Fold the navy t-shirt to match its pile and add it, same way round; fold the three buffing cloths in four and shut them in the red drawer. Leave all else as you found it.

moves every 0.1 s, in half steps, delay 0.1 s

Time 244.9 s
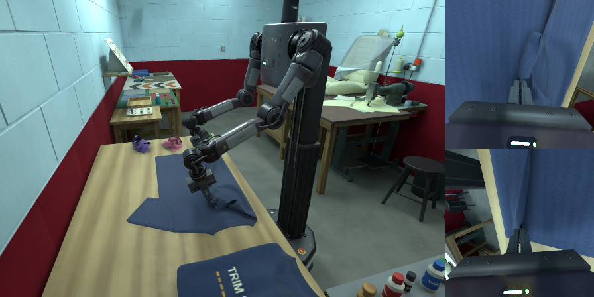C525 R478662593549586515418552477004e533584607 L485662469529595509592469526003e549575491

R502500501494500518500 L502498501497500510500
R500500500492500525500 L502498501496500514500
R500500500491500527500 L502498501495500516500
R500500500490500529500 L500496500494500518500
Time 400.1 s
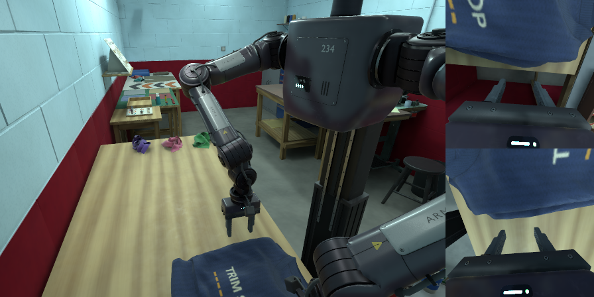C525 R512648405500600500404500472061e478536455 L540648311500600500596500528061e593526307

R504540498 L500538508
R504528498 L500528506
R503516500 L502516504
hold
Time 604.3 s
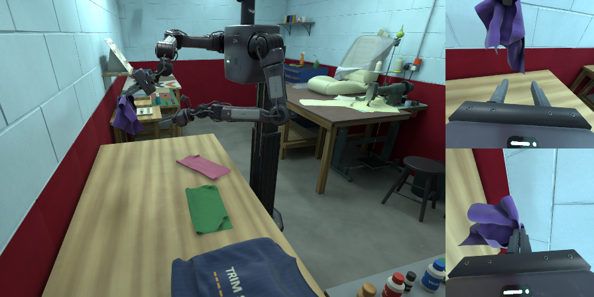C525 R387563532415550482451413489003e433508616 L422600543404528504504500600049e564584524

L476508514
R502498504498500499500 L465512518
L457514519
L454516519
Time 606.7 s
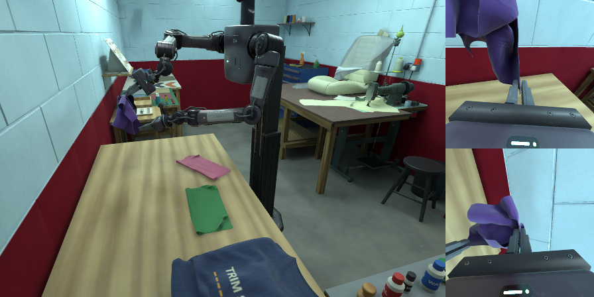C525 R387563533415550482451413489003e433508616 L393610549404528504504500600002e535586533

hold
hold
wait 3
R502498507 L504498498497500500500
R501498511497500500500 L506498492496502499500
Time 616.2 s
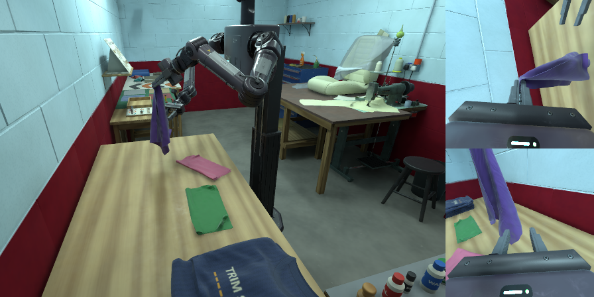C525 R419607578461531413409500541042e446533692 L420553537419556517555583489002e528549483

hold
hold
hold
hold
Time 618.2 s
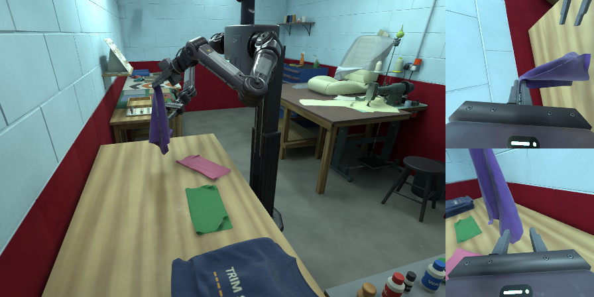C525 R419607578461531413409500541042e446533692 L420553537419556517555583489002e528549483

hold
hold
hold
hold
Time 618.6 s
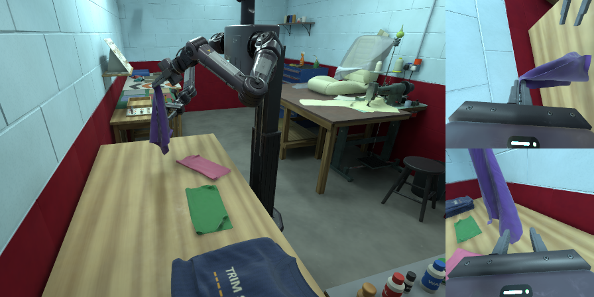C525 R419607578461531413409500541042e446533692 L420553537419556517555583489002e528549483

hold
hold
hold
hold
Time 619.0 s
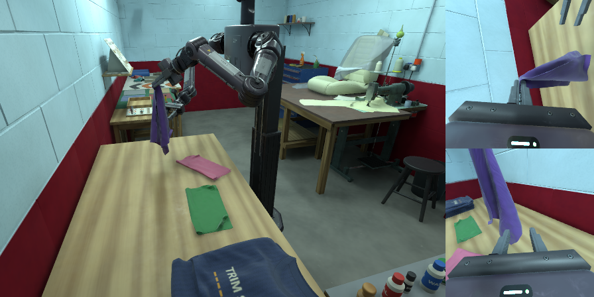C525 R419607578461531413409500541042e446533692 L420553537419556517555583489002e528549483

hold
hold
hold
R508498493498496496500
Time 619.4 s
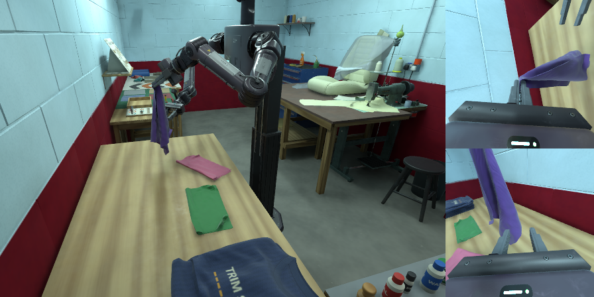C525 R419607578461531413409500541042e446533692 L420553537419556517555583489002e528549483

R512498484496490492500
R520500472494482485500
R527500466491476480500
R530500462489472478500
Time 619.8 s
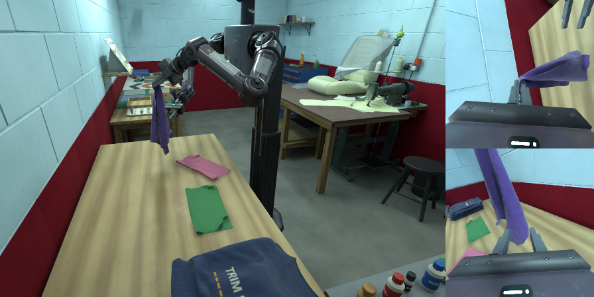C525 R422607574473530409406509531042e445533691 L420553537419556517555583489002e528549483

R530500460489472478500
R531498461489472478500
R530498465491474480500
R524500473492480484500
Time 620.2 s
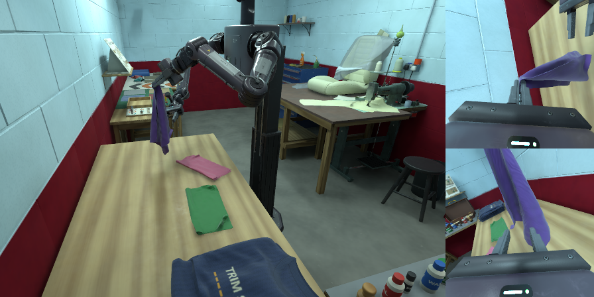C525 R428607565497525403404527510042e442535685 L420553537419556517555583489002e528549483

R517498482493486489500e487506474
R509498492
R504498498
hold
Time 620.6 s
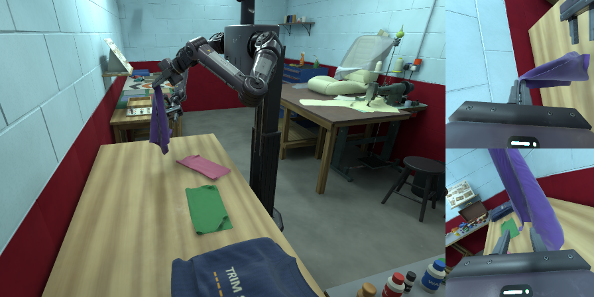C525 R430607562507521402406534500042e440536681 L420553537419556517555583489002e528549483

hold
hold
hold
hold
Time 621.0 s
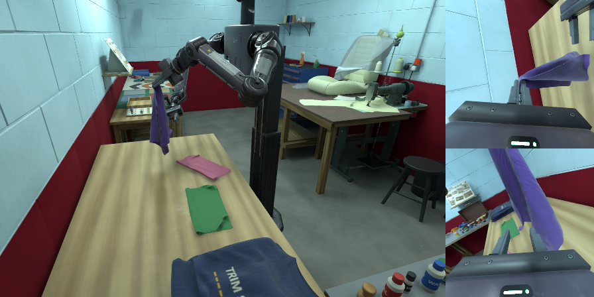C525 R430607562507521402406534500042e440536681 L420553537419556517555583489002e528549483

hold
hold
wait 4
R502502494
R503504487
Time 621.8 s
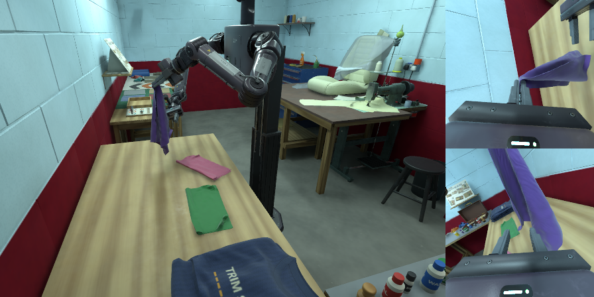C525 R430608562507521402406533500042e440536681 L420553537419556517555583489002e528549483

R505508478
R504510470
R505510465
R506510464
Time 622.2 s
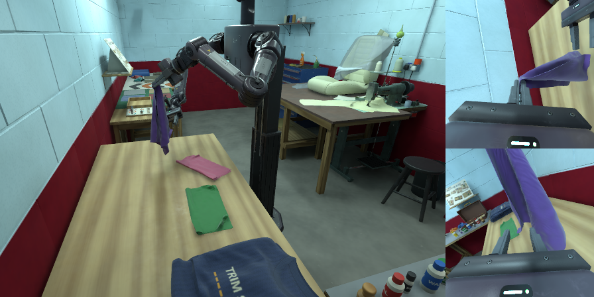C525 R431610556507521402406534500042e439539677 L420553537419556517555583489002e528549483

R506510464
R506508464
R504504473
R504502483
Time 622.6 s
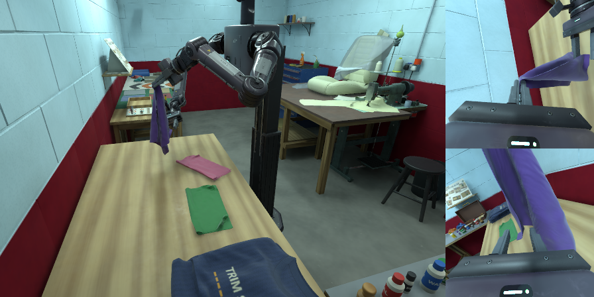C525 R431612548507521402406534500042e438543670 L420553537419556517555583489002e528549483

R502500491
R501500498500500500473
hold
R499500502
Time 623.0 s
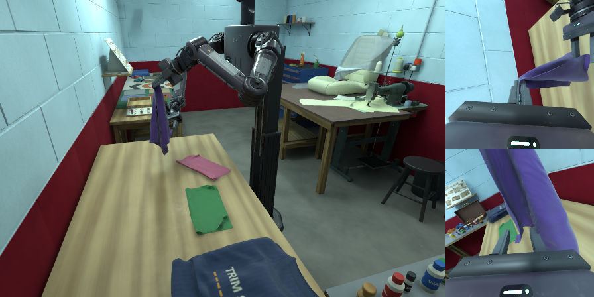C525 R431612546507521402406534500042e437544668 L420553537419556517555583489002e528549483

hold
hold
R502498501500500500471
hold
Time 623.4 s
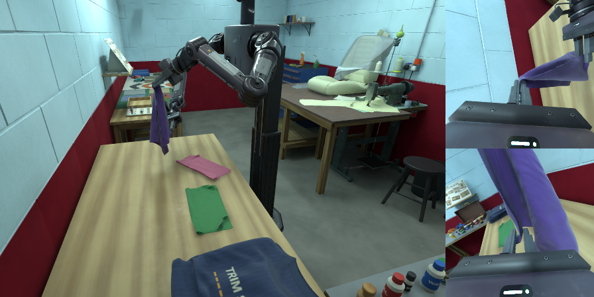C525 R431613546507521402406534500008e437544668 L420553537419556517555583489002e528549483

hold
hold
hold
hold
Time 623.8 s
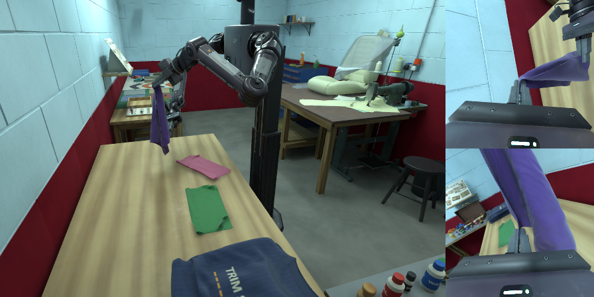C525 R431613546507521402406534500002e437544668 L420553537419556517555583489002e528549483

hold
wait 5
R501498506503500502500 L506500499
R498496509503500505500 L507500495
R497492513507498511500e490478503 L509498492498498499500
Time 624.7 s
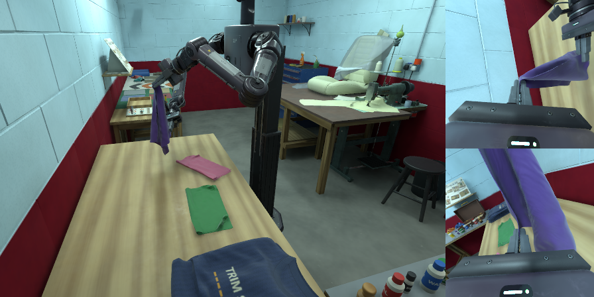C525 R431612547507522403405533501002e437544669 L420553536419556517555583489002e528549483

R495490519512498517500 L512498489498494499500
R490486525515498522500 L515500484500492497500
R489484530518496525500 L519502479500492497500
R491480531520496526500 L519500479500492497500
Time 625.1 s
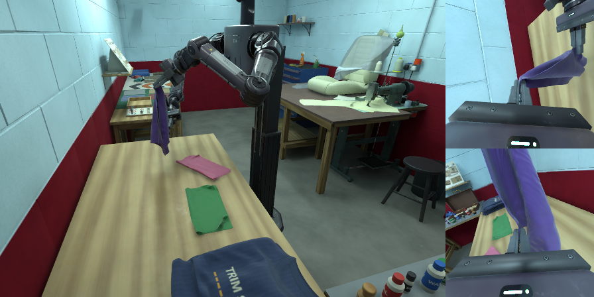C525 R428610552505532405402519502002e436537672 L423554533419557513557582491002e529549482

R489480530520496529500 L519502479500492497500
R488482528520496529500 L519504479500490497500
R488480528520498529500 L519506482500490497500
R488480528520498529500 L519510482500490497500
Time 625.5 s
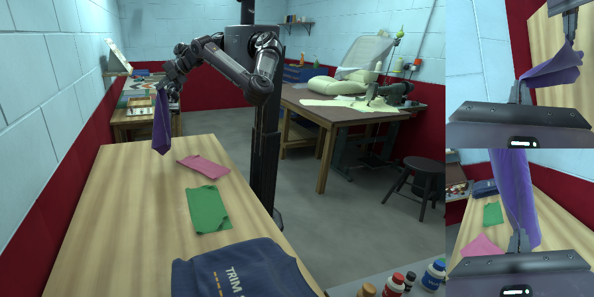C525 R426606558499547411400498500002e435527678 L426555529420559508559581495002e533548480

R488480528520496529500 L519512482500492497500
R489478527520496529500e508478519 L519516482500492497500
R487478526520498529500e508480516 L518520484500490497500
R488478524520498529500 L518520487500490497500
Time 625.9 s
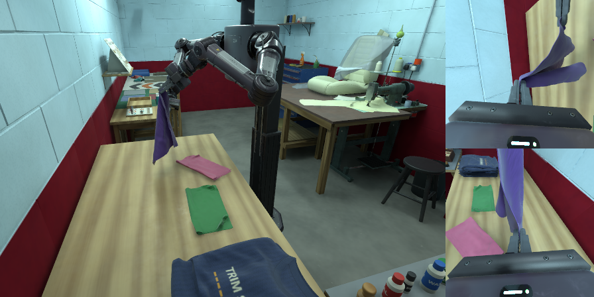C525 R422602564489558420403476496002e437520683 L430558524421561502561579499002e537547479

R488478521520496529500 L519522489500492497500
R489478520520496529500 L517524488500492497500
R489476520520498529500 L516526490500490497500
R491476518520498529500 L516528492500490497500
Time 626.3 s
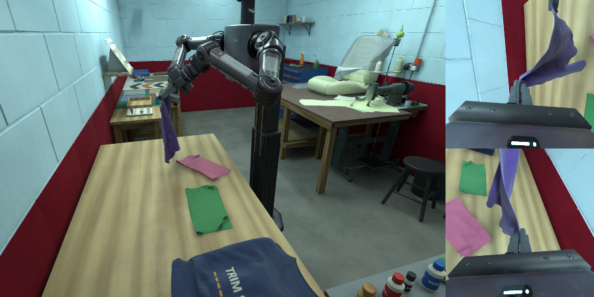C525 R419597569477566429411456489002e438515686 L433563522422562497562578504002e541548479

R490474515520498529500 L518532494500490497500
R492476514522496527500e490478484 L517532495500490497500
R492476514522496527500e489476481 L515532497501492496500
R490478513520498529500e489478478 L514534498501492496500
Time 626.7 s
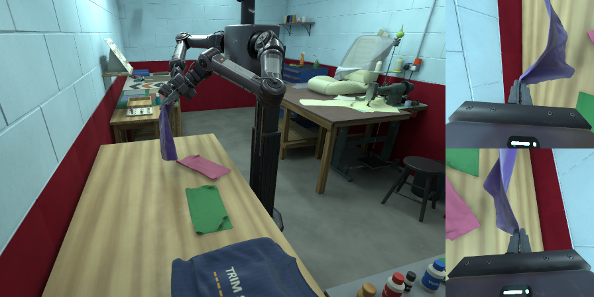C525 R417592572464570439422441478002e438511685 L436571520424564491564577508002e544550479

R491478511520498529500 L514538498500490497500
R494478511520496529500 L514538501500490497500
R495478509519496528500 L514536501500492497500
R497482508515498522500 L512530502500494497500
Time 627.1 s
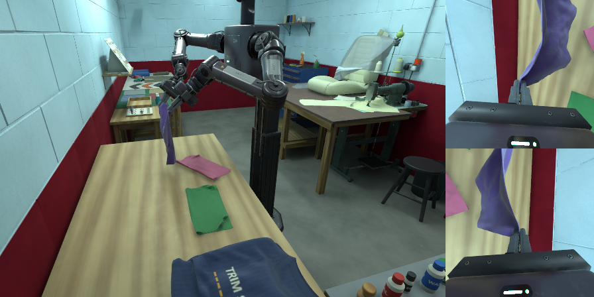C525 R415587575450570449437430466002e436507681 L439579520426566486565575513002e547552480

R496484505513500518500 L510526500501494498500
R498490503510500513500 L507518501500496500500
R500494503505500507500 L504510501500498500500
R502496501502498504500
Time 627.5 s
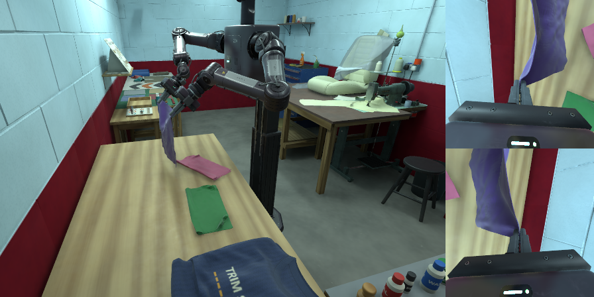C525 R414585576441567455446426460002e434505676 L440584520427567483565575515002e550553481

L503500502
hold
hold
hold
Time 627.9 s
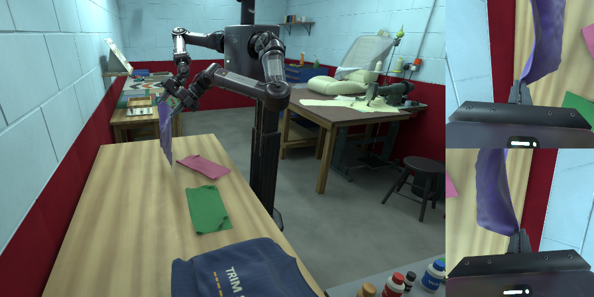C525 R414584576441567454447426459002e434505676 L440585520427567483565574515002e550553481

hold
L502498501
L500498503
hold
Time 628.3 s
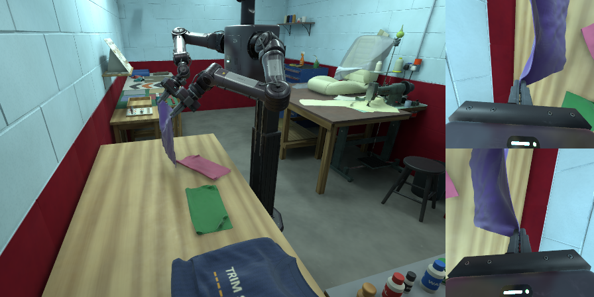C525 R414584575441567454447426459002e434505676 L440585520427567483565574515002e550553481

hold
hold
B499499500
B493495497
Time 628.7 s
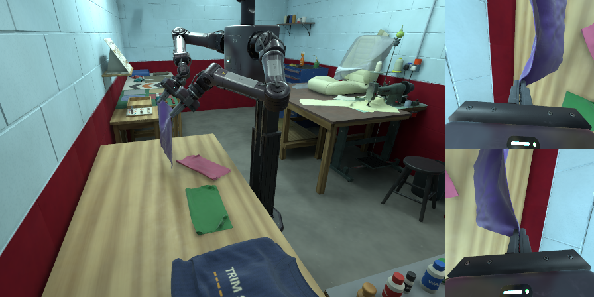C525 R414584576441567454447426459002e434505676 L440585520427567483565574515002e550553481

B484489493
L505496507 B474482490
B465476486
B457471483
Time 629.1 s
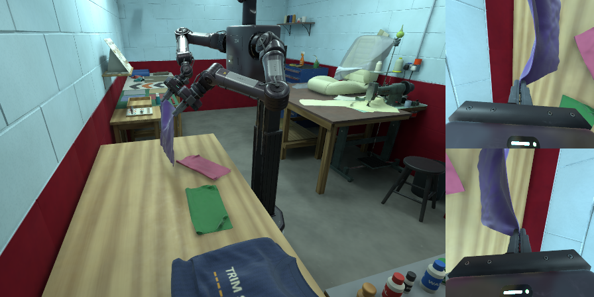C525 R418585586440567456446426460002e439505685 L443585530427567485565574514002e552553487

B451468481
B448466480
B447465479
B448465479
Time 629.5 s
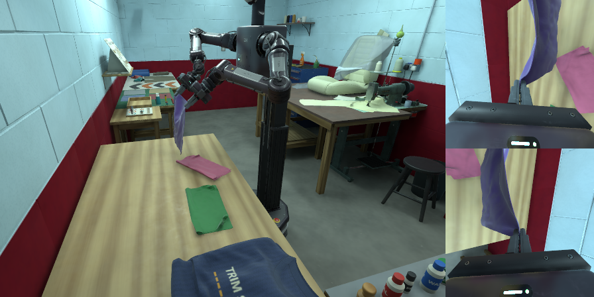C525 R431584617438567459444425464002e457504712 L453584560426567489566575510002e558553508

B451467481
B455470482
B461474484
B469479487
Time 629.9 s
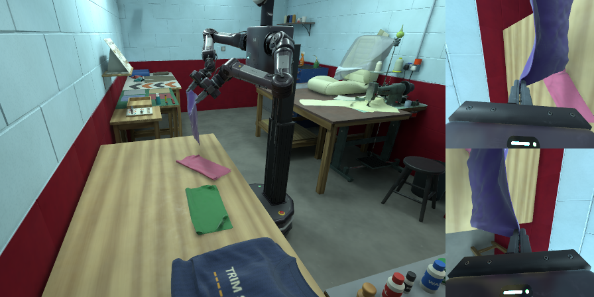C525 R445584646435567463442425467002e477505739 L464584588426567493566575506002e566553530

B478485492
B488492496
hold
hold
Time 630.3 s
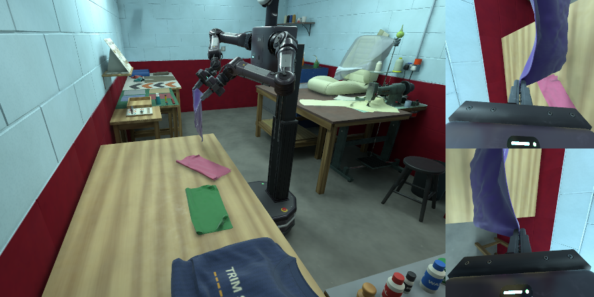C525 R452584657434567464441425468002e487505751 L469584598426567495566575504002e570553541

hold
hold
hold
hold
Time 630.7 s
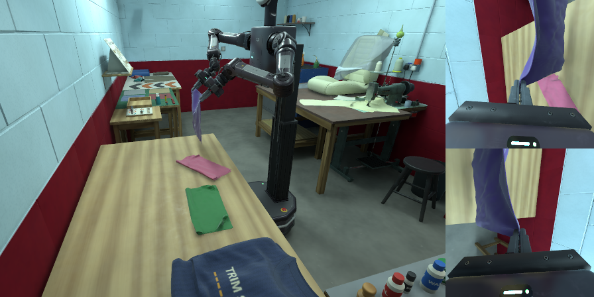C525 R451585655435567465441426468002e487505751 L468585596426567495567574505002e570553540

hold
hold
hold
hold
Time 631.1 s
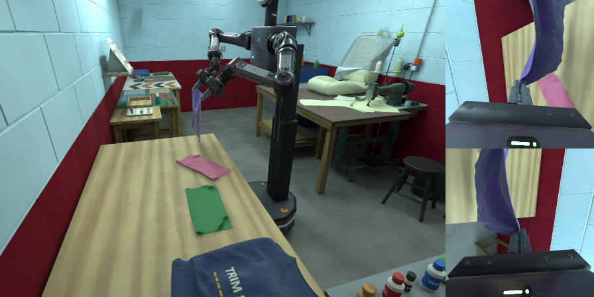C525 R451584656435567465441426468002e487505752 L468585597426567495567575505002e570553540

hold
hold
hold
hold
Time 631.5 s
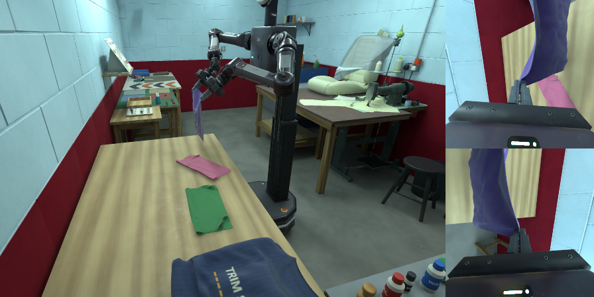C525 R451584656435567465441426468002e487505751 L468584597426567495567575505002e570553540

hold
hold
hold
hold
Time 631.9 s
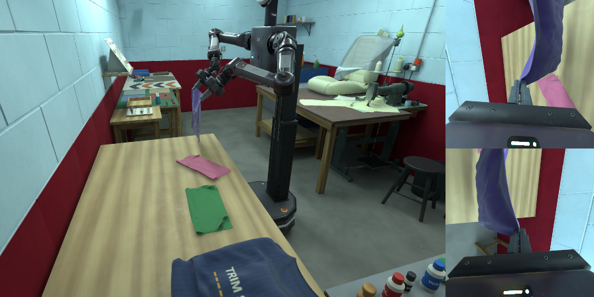C525 R451584656435567465441426468002e487505751 L468585597426567495567574505002e570553540

hold
hold
hold
hold
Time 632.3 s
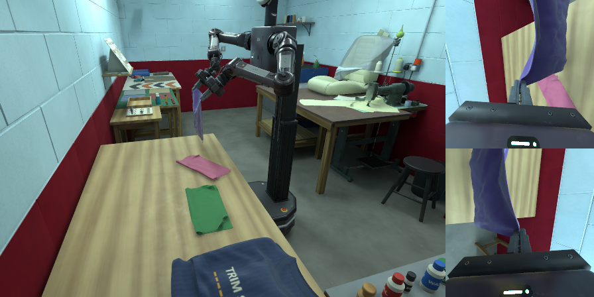C525 R451584656435567465441426468002e487505751 L468585597426567495567575505002e570553540

hold
hold
hold
hold
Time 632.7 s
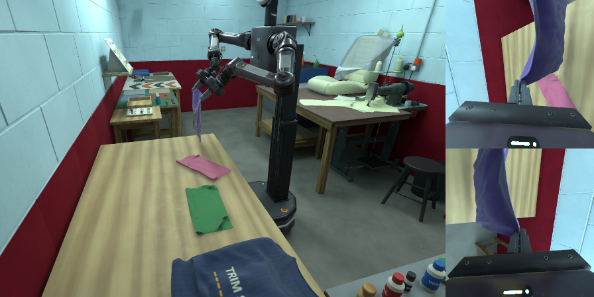C525 R451584656435567465441426468002e487505751 L468585597426567495567575505002e570553540

hold
hold
hold
hold
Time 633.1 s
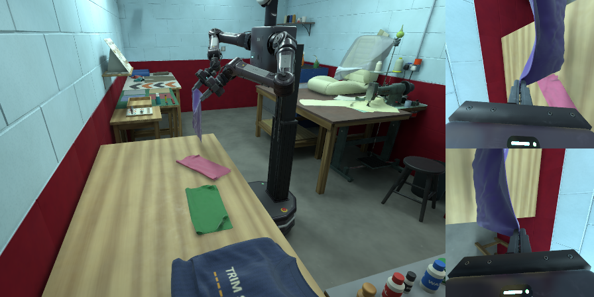C525 R451584656435567465441426468002e487505751 L468585597426567495567575505002e570553540

hold
hold
hold
hold
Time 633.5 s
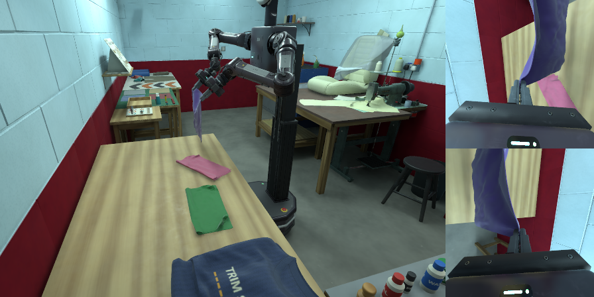C525 R451584656435567465441426468002e487505751 L468585597426567495567575505002e570553540

hold
hold
hold
hold
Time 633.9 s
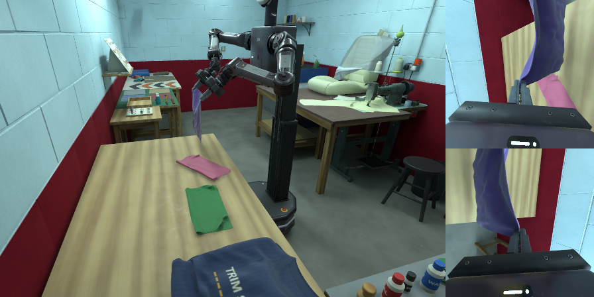C525 R451584656435567465441426468002e487505751 L468585597426567495567575505002e570553540

R506498501 L506498501
R511498501 L512498500
R520500502500502500500 L521500500
R529502502 L528502499501498498500
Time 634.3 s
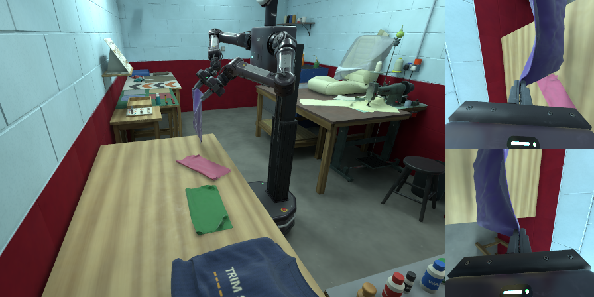C525 R452585656435567465441426468002e487505752 L470584597426567495566575505002e571553540

R535504503501502498500 L537506500499496497500
R539506504501502498500 L541508500499496497500
R541510505501502498500 L543510501500498496500
R540512506501502498500e487502482 L541512500
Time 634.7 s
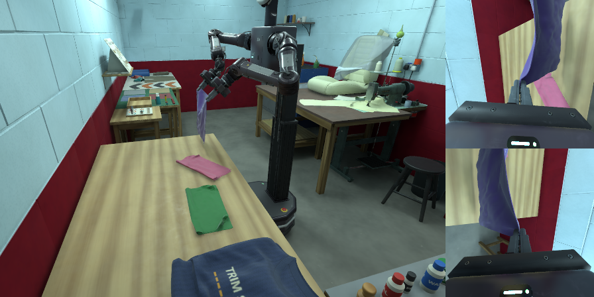C525 R460586657435568466440427469002e486506750 L477586597427568493568573506002e575551539

R539514508501504498500e488504477 L540516502499498497500
R538516510501504498500 L539516504501496498500
R537518512502502497500 L538518505502498497500
R539522513 L539522508500500496500
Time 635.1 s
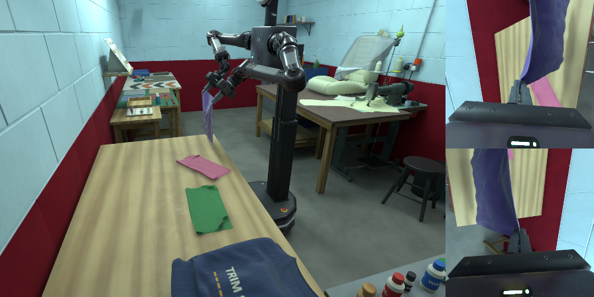C525 R468590658435569468438428469002e484507746 L486589597428569492569572508002e581548536

R537526512502500497500 L537526512
R534528512 L534530510499500497500
R525530509502500497500e495506493 L527530506500500496500
R511528504e494496490 L514530503
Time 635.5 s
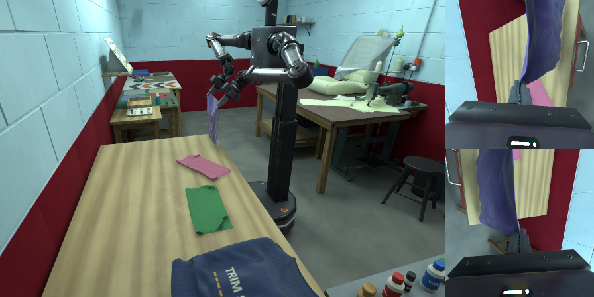C525 R475596661437571469436430469002e483511745 L493595599431572492571570507002e586542534

R496528500502500497500 L497530498501500498500
R481526496 L482528495501500498500
R470526492501500498500e500500496 L473528494500500496500
R466526490501500498500e500516504 L467528493500500496500
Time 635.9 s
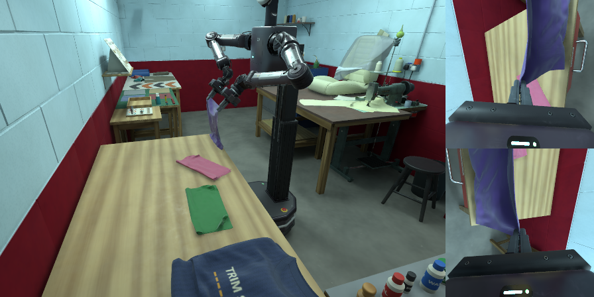C525 R473602660438573470435432468002e482511743 L491602598432573493573568508002e586543534

R468526491500500496500e504522509 L467528493
R468524491500500496500e503522506 L470526492502500497500
R470524492502500497500e498516495 L473524492500500496500
R473526494502500497500e495510488 L473526492500500496500
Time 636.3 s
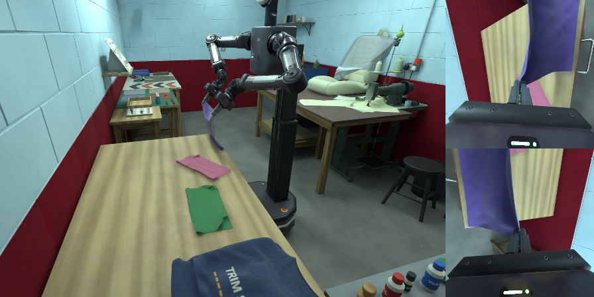C525 R465608658441575471433434467002e482515744 L483608596434575493574566508002e582549537

R473526492 L473526492500500496500
R473526492502500497500 L474526493500500496500
R474524493502500497500 L474526493500500496500
R474524493502500497500 L473528494500500496500
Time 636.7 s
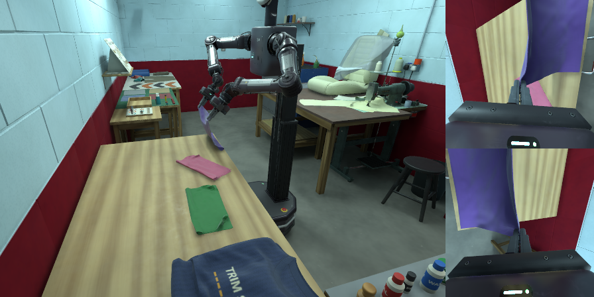C525 R459614656442577472431436466002e481517741 L477614594437577493577564508002e577553539

R473526494502500497500 L473528494500500496500
R473528494503500495500 L474526493500500496500
R476528494 L474526493500500496500
R476528494500500496500 L476528494500500496500
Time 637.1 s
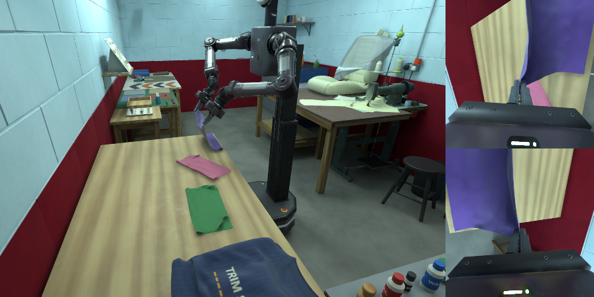C525 R452620654445579474429439465002e480519737 L470620592439579494579561508002e573557542

R476528494501500494500e493508476 L476528494500500496500
R474526493503500495500 L476528494500500496500
R476528494 L476528494500500496500
R476530494502500497500 L476530494500500496500
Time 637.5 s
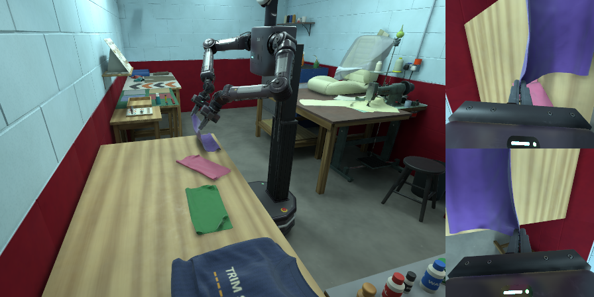C525 R446627652448581475427442464002e478522733 L464627591442581494581558509002e568560546

R478528495503500495500 L476528494501500494500
R478528495503500495500 L478528495501500494500
R478530495502500492500 L478528495501500494500
R478526495502500492500 L481528494499500493500
